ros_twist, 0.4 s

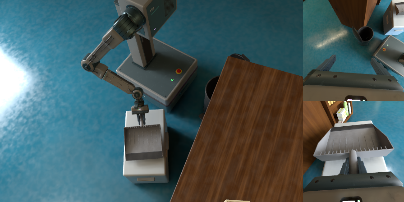R 256 -491 397, 46 -57 -68, -78 -62 -1, 22. L 440 386 958, 34 -27 -90, -83 -54 -15, 110. Camera 891 -876 2113, -35 29 -89, 80 59 -13

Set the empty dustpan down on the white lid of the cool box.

right_twist: {linear: {x: -0.004, y: 0.003, z: -0.072}, angular: {x: -0.11, y: -0.04, z: -0.02}}
right_gripper: {position: 0.000}
left_twist: {linear: {x: 0.000, y: 0.000, z: 0.000}, angular: {x: 0.00, y: 0.00, z: 0.00}}
left_gripper: {position: 0.110}
